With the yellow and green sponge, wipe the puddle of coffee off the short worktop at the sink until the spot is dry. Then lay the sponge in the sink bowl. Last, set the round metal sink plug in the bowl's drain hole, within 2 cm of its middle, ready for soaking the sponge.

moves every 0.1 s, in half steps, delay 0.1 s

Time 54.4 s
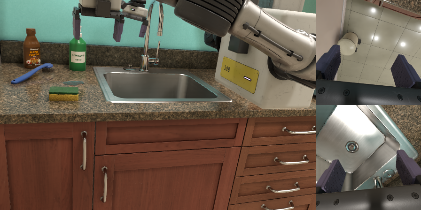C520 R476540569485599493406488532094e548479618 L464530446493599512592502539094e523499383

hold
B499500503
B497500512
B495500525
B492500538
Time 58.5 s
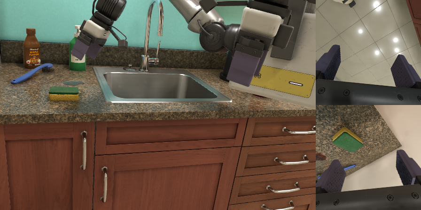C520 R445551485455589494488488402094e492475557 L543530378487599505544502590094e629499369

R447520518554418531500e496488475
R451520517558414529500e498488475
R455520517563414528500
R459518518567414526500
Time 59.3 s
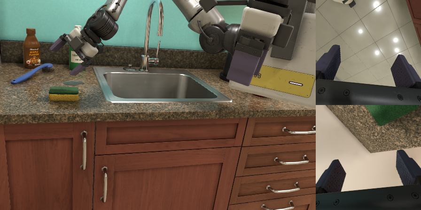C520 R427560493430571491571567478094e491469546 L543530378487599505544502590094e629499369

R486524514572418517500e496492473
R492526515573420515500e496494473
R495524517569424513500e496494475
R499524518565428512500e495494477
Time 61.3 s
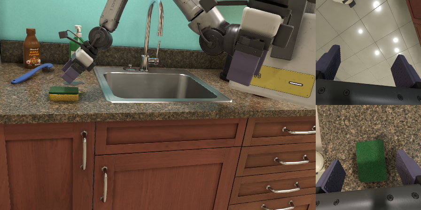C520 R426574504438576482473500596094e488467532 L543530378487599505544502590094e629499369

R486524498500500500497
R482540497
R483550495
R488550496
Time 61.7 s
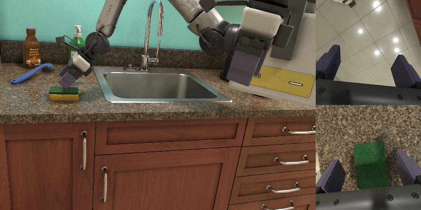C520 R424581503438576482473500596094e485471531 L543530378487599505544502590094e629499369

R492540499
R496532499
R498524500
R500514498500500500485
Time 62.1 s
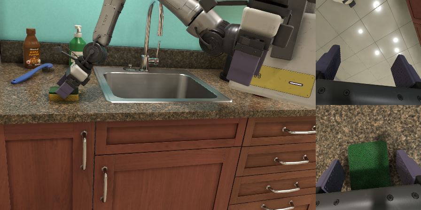C520 R422589503438576482473500596093e479479532 L543530378487599505544502590094e629499369

hold
hold
R500500502500500500475
hold
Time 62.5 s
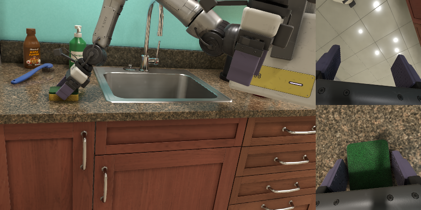C520 R422590503438576482473500596075e478480532 L543530378487599505544502590094e629499369

hold
hold
hold
hold
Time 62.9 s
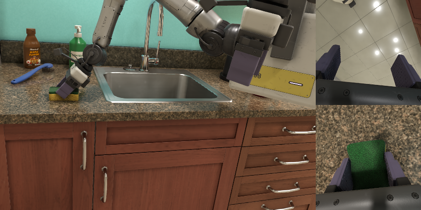C520 R422590503438576482472500596056e478480532 L543530378487599505544502590094e629499369

R500500500500500500497
hold
hold
hold
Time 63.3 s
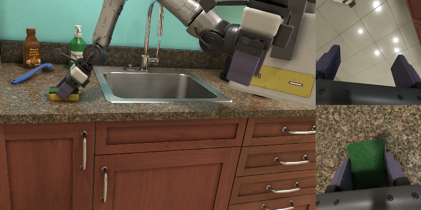C520 R422590503438576482472500596056e478480532 L543530378487599505544502590094e629499369

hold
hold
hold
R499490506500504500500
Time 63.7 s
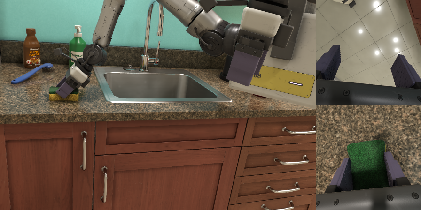C520 R422590503438576482472500596055e478480532 L543530378487599505544502590094e629499369

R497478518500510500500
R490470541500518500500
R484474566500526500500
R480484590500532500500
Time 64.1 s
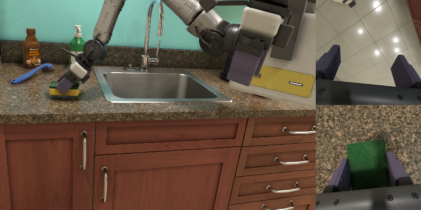C520 R421585509436576488481500598063e480477532 L543530378487599505544502590094e629499369

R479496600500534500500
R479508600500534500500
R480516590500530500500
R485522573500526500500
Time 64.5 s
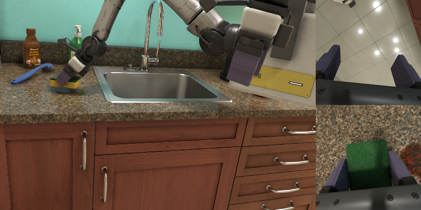C520 R417585529435576503505500600068e482476535 L543530378487599505544502590094e629499369

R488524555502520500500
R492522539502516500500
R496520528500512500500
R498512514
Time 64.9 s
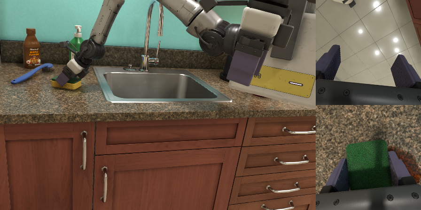C520 R414590539436576512519500598063e479480537 L543530378487599505544502590094e629499369

hold
hold
R498504516
R495504532
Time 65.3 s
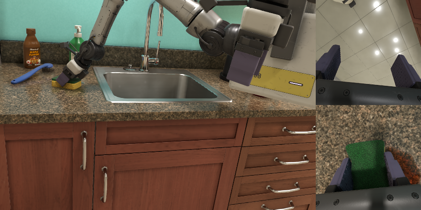C520 R414590540436576513520501598056e479481537 L543530378487599505544502590094e629499369

R495504548
R497504558
R505504561
R513504559
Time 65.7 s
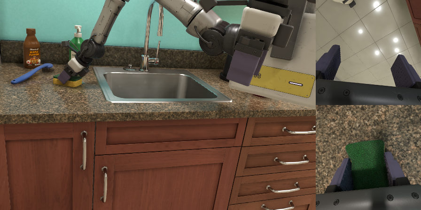C520 R413590550436576513520501598056e480483543 L542530378487599505544502590094e629499369

R530504543
R543504523
R542504492
R529504466
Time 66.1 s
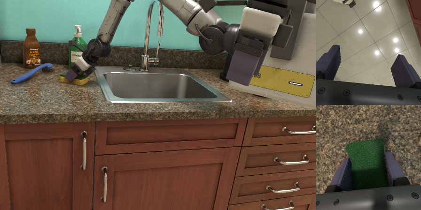C520 R419590557436576513520501598056e484482551 L542530378487599505544502590094e629499369

R508504449
R490504448
R470504469
R462504498
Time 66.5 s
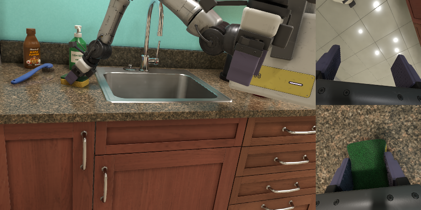C520 R419590549436576513520500598056e482481546 L542530378487599505544502590094e629499369

R478504525500500500500
R504504539
R523504532
R530504515
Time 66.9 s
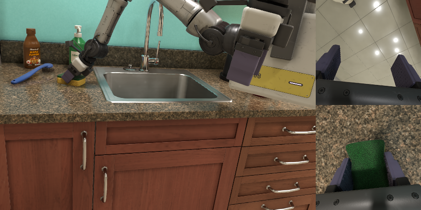C520 R416590554436576513520500598056e482482547 L542530378487599505544502590094e629499369

R522504503
R512504500
hold
hold
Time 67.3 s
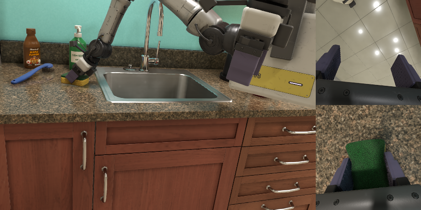C520 R419590555436576513521500598056e484481550 L542530378487599505544502590094e629499369

R513496508500504498500
R524486518500510498500
R543474535500518500500
R559466548500524502500
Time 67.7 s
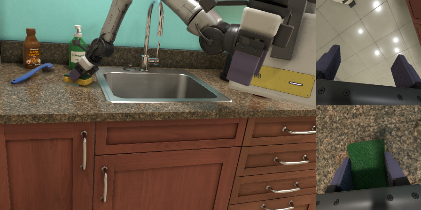C520 R423589557437576516525500597055e485479549 L543530378487599505544502590094e629499369

R576466556500530500500
R588472560500534500500
R594482561500536500500
R598490562502536500500
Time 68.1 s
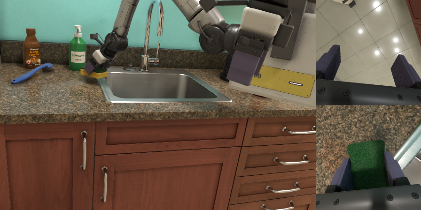C520 R439582569442576529546500589055e492471550 L543530378487599505544502590094e629499369

R600500562502536500500
R600510560502536500500e513496518
R596524557500536500500e502512527
R593540555500534500500e493528533
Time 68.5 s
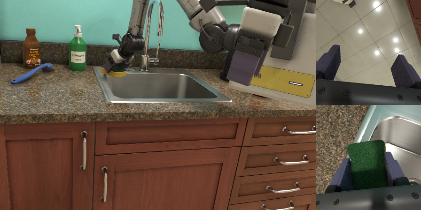C520 R459583581451575544567500574055e497467553 L543530378487599505544502590094e629499369

R584560547500534500500
R573576541502536500500
R556590529502536500500
R541602521502536500500
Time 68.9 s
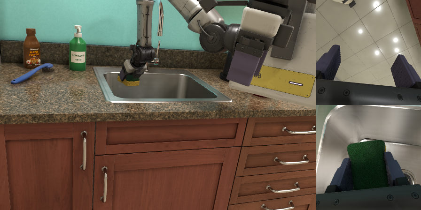C520 R476596591463575555583500555055e493477561 L543530378487599505544502590094e629499369

R524608512502534500500
R512608504500534500500
R501600496500532500500
R497586493500528500500
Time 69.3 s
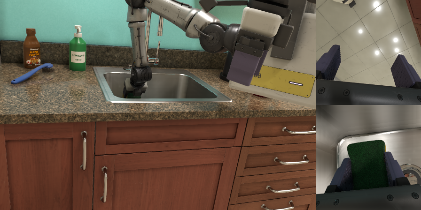C520 R480618593477574563594500533055e483499566 L543530378487599505544502590094e629499369

R493568493500522500500
R493550493500516500500
R493538493500512500500
R495532495500510500500
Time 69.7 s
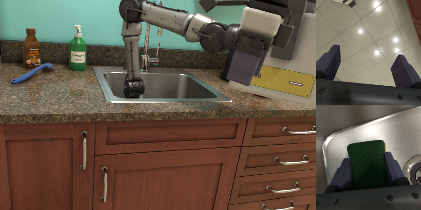C520 R479631591487574566598500519055e479514566 L543530378487599505544502590094e629499369

R496518497
hold
hold
R500500500500500500525
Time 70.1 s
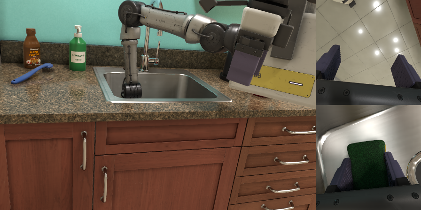C520 R479634591489574566599500516055e479518566 L543530378487599505544502590094e629499369

hold
hold
hold
hold
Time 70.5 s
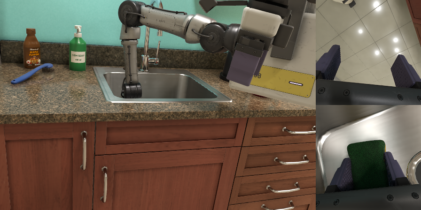C520 R479634591489574566599500516058e478518566 L543530378487599505544502590094e629499369

hold
hold
hold
hold
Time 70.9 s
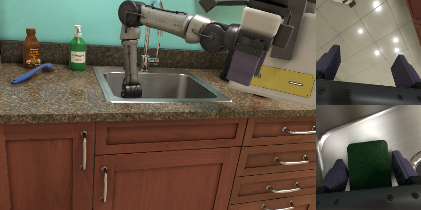C520 R479634591489574566599500516080e478518566 L543530378487599505544502590094e629499369

hold
R502486502500504500500
R503468507500508500500
R504442513500514500500
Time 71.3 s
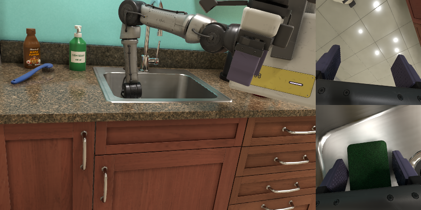C520 R479632591490574567599500514080e479518566 L543530378487599505544502590094e629499369

R503424521500518500500e520420503
R504406527498524500500
R503400533498526500497
R502396539498526500500
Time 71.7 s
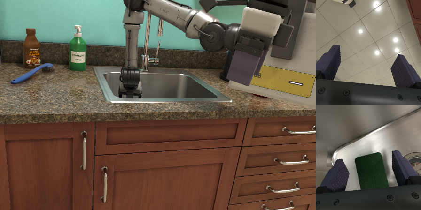C520 R480616595500575566600500500080e482502566 L543530378487599505544502590094e629499369

R500398542500526500500
R497402548500526500500e534418477
R492406553500528500482e535430483
R489410561498528500500e537444494
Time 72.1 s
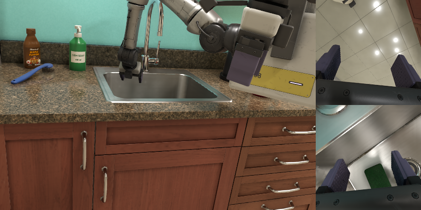C520 R479595605512575565598500482073e489483562 L543530378487599505544502590094e629499369

R485416569498528500481e539458508
R480426576498526500500e540476526
R477438582498526500500
R479458582500524500500
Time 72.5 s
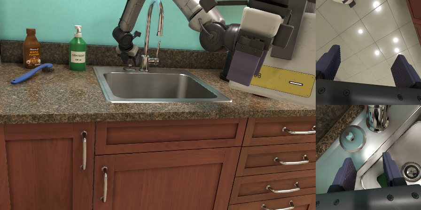C520 R476579619524576561593500463050e497474563 L543530378487599505544502590094e629499369

R480478576500520500500
R485496558500514500500
R492504539500510500500
R497506518
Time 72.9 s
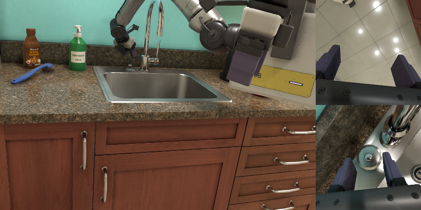C520 R472575633532576556587500451050e501478572 L543530378487599505544502590094e629499369

hold
hold
R500500500
R500502502500500500495
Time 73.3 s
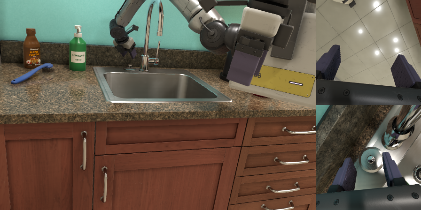C520 R472575635532576556586500450050e500480573 L543530378487599505544502590094e629499369

R503508507500494500500
R506516511502486500488
R509528518502478498500
R509538520502472498500
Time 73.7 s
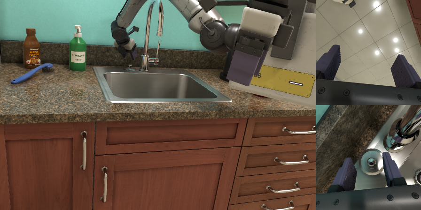C520 R473577636529576559589500455048e500481573 L543530378487599505544502590094e629499369

R505542517502468498500
R504540511502470500493
R501534506502478500500
R501524504502484500500
